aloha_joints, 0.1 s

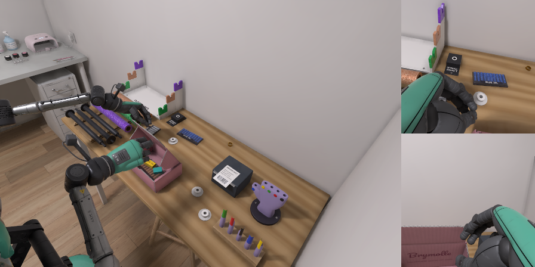R joints 32 41 -60 135 -27 -78 105, 468 -58 230, 67 35 -65, 73 -44 52, 23, tips 15 28 125, 24 65 125, 7 66 126, -10 41 66, -22 39 60. L joints 47 39 -47 87 48 -49 73, 627 125 138, 13 -67 -73, -92 -35 15, 0, tips 17 -45 123, 23 -57 124, 7 -50 125, -10 -40 62, -21 -40 56. Torso joints 305. Base. Camera 182 -531 761, 59 47 -66, 66 -75 5
[0.823, 0.672, -0.812, 1.523, 0.843, -0.862, 1.281, 0.00, 0.017, -0.045, 0.123, 0.023, -0.057, 0.124, 0.007, -0.050, 0.125, -0.010, -0.040, 0.062, -0.021, -0.040, 0.056, 0.553, 0.723, -1.045, 2.354, -0.471, -1.368, 1.831, 0.24, 0.015, 0.028, 0.125, 0.024, 0.065, 0.125, 0.007, 0.066, 0.126, -0.010, 0.041, 0.066, -0.022, 0.039, 0.060, 0.305, 0.000, 0.000, 0.000]

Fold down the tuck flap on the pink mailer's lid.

[0.936, 0.494, -0.881, 1.257, 0.987, -0.891, 1.028, 0.00, 0.016, -0.045, 0.123, 0.024, -0.059, 0.125, 0.007, -0.049, 0.124, -0.010, -0.041, 0.060, -0.021, -0.040, 0.054, 0.636, 0.672, -1.076, 2.326, -0.422, -1.356, 1.674, 0.23, 0.015, 0.028, 0.125, 0.024, 0.065, 0.125, 0.007, 0.066, 0.126, -0.010, 0.041, 0.065, -0.021, 0.039, 0.059, 0.305, 0.000, 0.000, 0.000]
